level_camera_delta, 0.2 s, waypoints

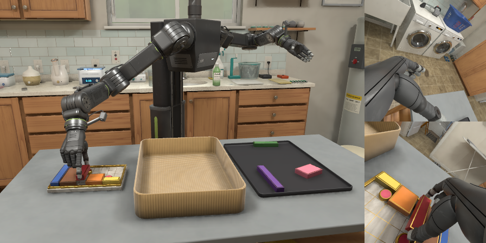R -295 370 747, 10 100 -1, 6 -1 -100, 46, tips 12 -1 104, 13 79 105, 6 37 59, -8 34 52, -18 34 48. L 553 66 1324, -9 33 -94, -93 -36 -4, 81, tips 13 10 103, 18 -89 104, 3 -89 105, -11 -90 102, -24 -88 86. Base. Camera 1221, 0 29 96, 100 1 0

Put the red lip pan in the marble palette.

R500506499500500500485t500505500i500496501m500500500r500500500l500500500 L500500499 B500500500
